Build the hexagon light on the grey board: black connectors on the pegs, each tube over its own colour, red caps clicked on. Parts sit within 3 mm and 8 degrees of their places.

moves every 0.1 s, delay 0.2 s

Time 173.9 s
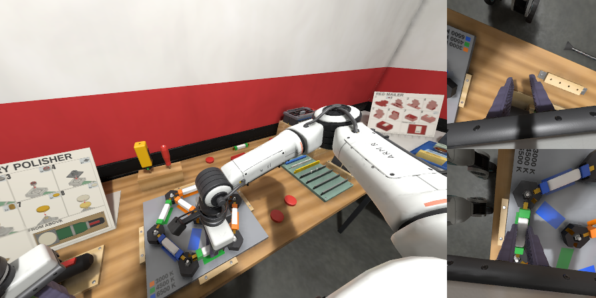C534 R490620301495600498455500590019e561532329 L414610266500600500445500416035e370540205 E474534

R500505500501500498500
R500508500501500497500
R499509500501500497500
R499506500501500498500
R500502500
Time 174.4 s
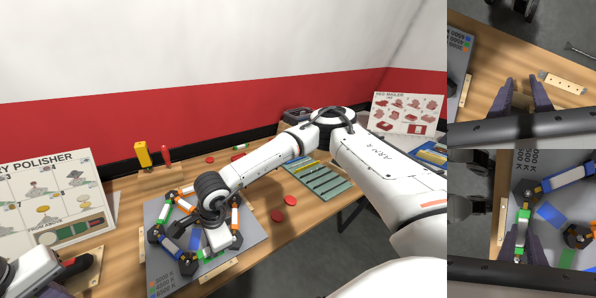C534 R491622302497600499455500590019e559533329 L414610266500600500445500416035e370540205 E474534

hold
hold
R500500500500500500516
hold
hold
hold
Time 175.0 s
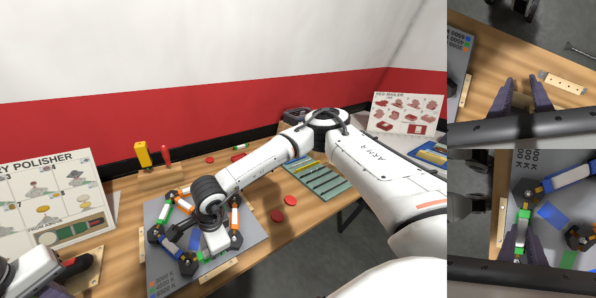C534 R491624302500600500456500590019e557534329 L414610266500600500445500416035e370540205 E474534

hold
hold
R501497500
R504484501500502500500
R511471502500504500500
R527470506500507500500
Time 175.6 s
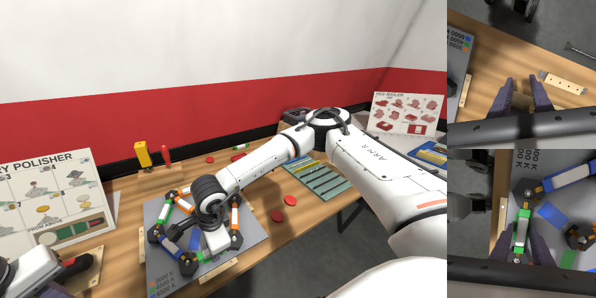C534 R491623302500600500456500590035e557533329 L414610266500600500445500416035e370540205 E474534

R542477509500511500500
R550483510500513500500e558491485
R551487511500514499500e558494480
R551489511499514499500e560499473
R552490511499513499500e559504467
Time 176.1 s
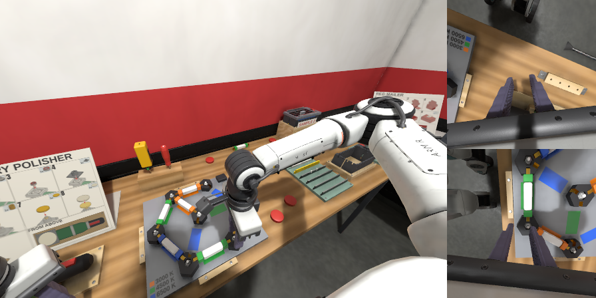C534 R508610305499600500471499596035e579527325 L414610266500600500445500416035e370540205 E474534

R553490512500513499500
R552490512500513499500
R552490511500513499500
R552489511500513498500
R553490512500513498500
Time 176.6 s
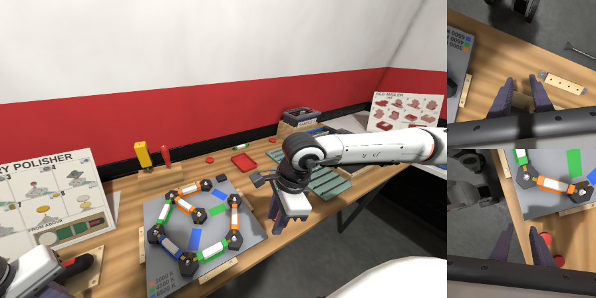C534 R539603312499600500499500600035e612530305 L414610266500600500445500416035e370540205 E474534

R552490513500513499500
R552490512500513499500e518518457
R550490511500513499500e512518463
R541491509500510499500e506512475
R529494507500507498500e503507485 Le499497501
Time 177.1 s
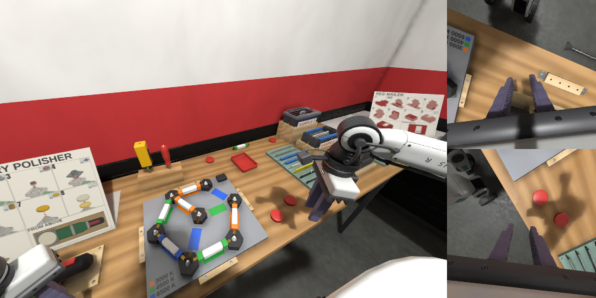C534 R568597318499600500524500597035e628539278 L414609266500600500445500416035e370540205 E474534

R515497504
R505499502500501499500 L500500500
hold
hold
hold
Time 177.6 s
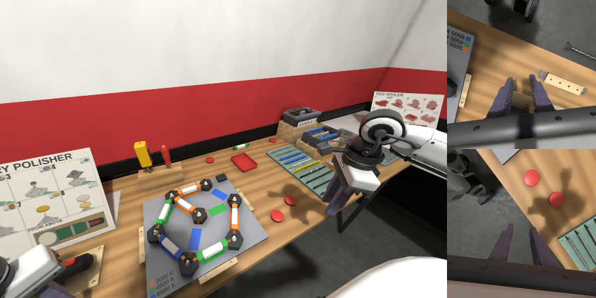C534 R578595321500600500533500595035e631544269 L414609266500600500445500416035e370539205 E474534

B500500503
B500500509
B500500516
B500500523
R499500501 B500500530
B500500536
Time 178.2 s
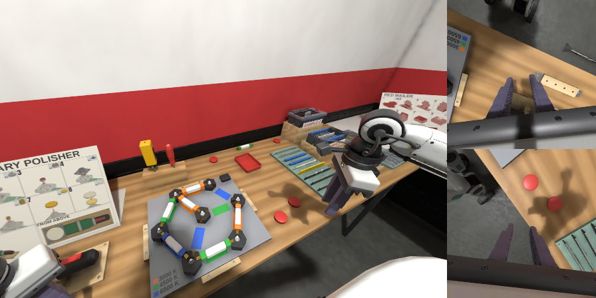C534 R578595321500600500532500595035e631544268 L414609266500600500445500416035e370539206 E474534

L499500499 B500500541
B500500547
B500500553
B500500558
B500500562
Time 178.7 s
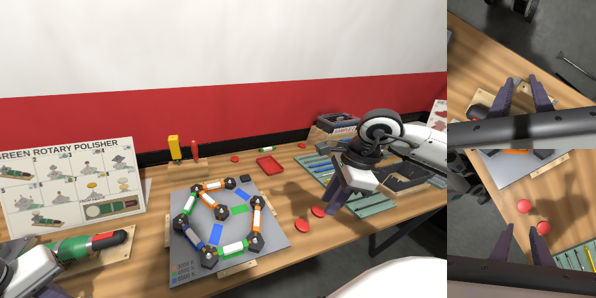C534 R578595321500600500532500595035e632543267 L414609265500600500445500416035e370539208 E474534

R499500500 B500500566
B500500570
B500500573
B500500576
B500500578
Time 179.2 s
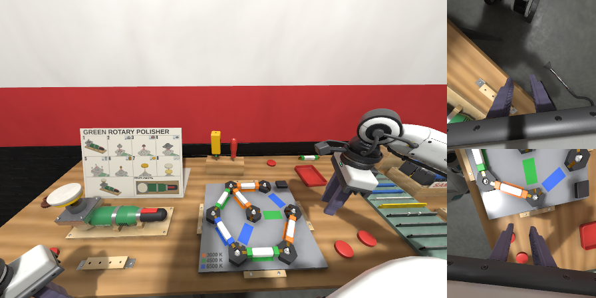C534 R578595321500600500532500595035e632543266 L414609265500600500445500416035e370539209 E474534

B500500580
B500500582
L500500499 B500500583
B500500582
B500500581
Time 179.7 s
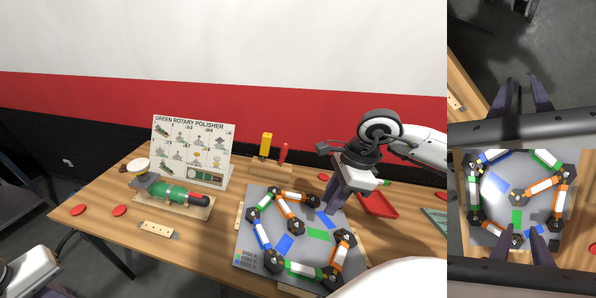C534 R578595321500600500532500595035e630543270 L414609265500600500445500416035e370539205 E474534

B500500581
B500500580
B500500578
B500500575
B500500571
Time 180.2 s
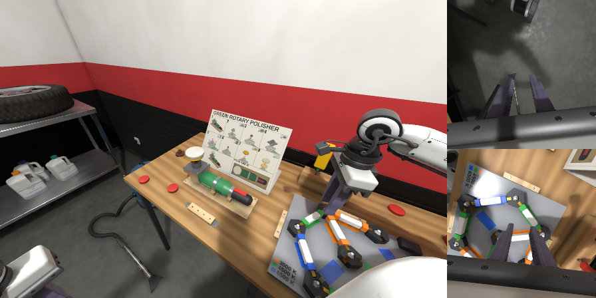C534 R578595321500600500532500595035e632543266 L414609265500600500445500416035e370539209 E474534

B500500568
B500500564
L500500501 B500500560
B500500555
B500500550
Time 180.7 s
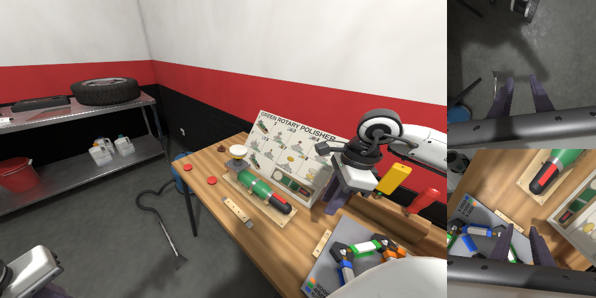C534 R578595321500600500532500595035e632543267 L414609265500600500445500416035e370539208 E474534

R501500500 B500500545
B500500539
B500500532
B500500526
B500500520
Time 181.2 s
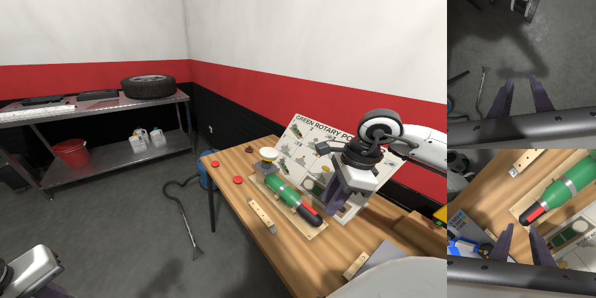C534 R578595321500600500532500595035e631543268 L414609265500600500445500416035e370539206 E474534

B500500513
R501500499 L501500501 B500500506
hold
hold
hold
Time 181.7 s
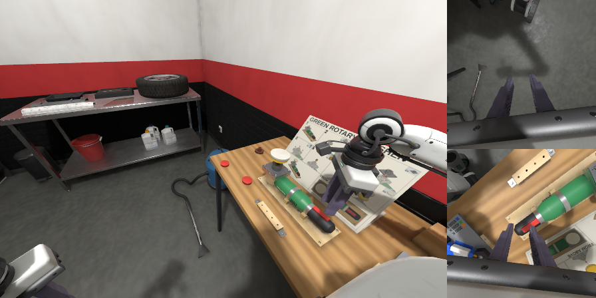C534 R578595321500600500532500595035e631543270 L414609266500600500445500416035e370539205 E474534

R503499500500501500500
R518497497500504500500
R534494495501508500500e505503470
R545491493501511501500e506496460
R551489492501513501500e504489459
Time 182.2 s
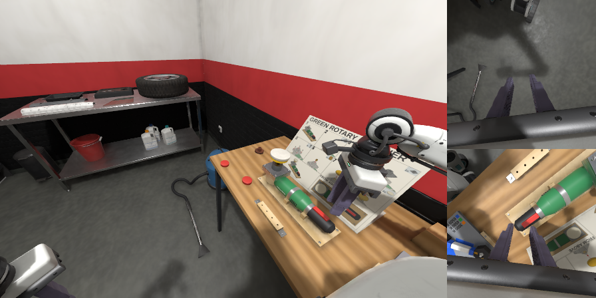C534 R582595320500600500535500594035e631544266 L414609266500600500445500416035e370539205 E474534

R553489492501513500500e502484461
R553490493501513500500e500477464 Le500499501
R554490493501513500500e498474469 Le500501500
R554489494501513500500e497482479
R553491498502513500500e498494488
